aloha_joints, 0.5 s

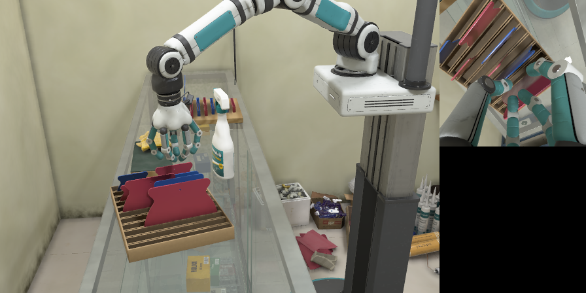R joints -31 55 61 -2 69 -66, 643 340 197, -6 -7 -100, -13 99 -6, 15, tips 0 -15 147, 43 -14 146, 10 13 147, -9 13 147, -43 -13 147. Torso joints 966. Base. Camera 590 1444 696, -5 -92 -40, -100 7 -2
[-0.538, 0.953, 1.067, -0.033, 1.203, -1.144, 0.10, 0.000, -0.015, 0.147, 0.043, -0.014, 0.146, 0.010, 0.013, 0.147, -0.009, 0.013, 0.147, -0.043, -0.013, 0.147, 0.966, 0.000, 0.000, 0.000]

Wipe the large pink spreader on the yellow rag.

[-0.622, 1.026, 0.985, -0.055, 1.145, -1.198, 0.10, 0.000, -0.015, 0.147, 0.043, -0.014, 0.146, 0.010, 0.013, 0.147, -0.009, 0.013, 0.147, -0.043, -0.014, 0.147, 0.966, 0.000, 0.000, 0.000]
